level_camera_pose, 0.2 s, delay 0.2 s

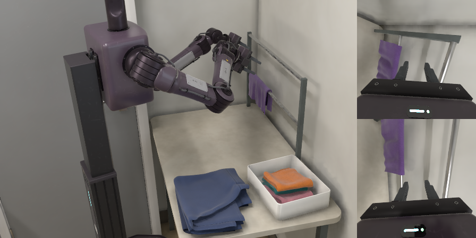R 306 721 1800, 76 57 33, 52 -82 22, 43. L 286 721 2017, 75 56 34, 51 -83 23, 43. Base. Camera 1081, -3 47 88, 100 7 0
R576680700576557533552418522043 L572680754575556534551417523043 B500500500

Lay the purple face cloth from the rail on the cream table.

R580680705576556534551417523043
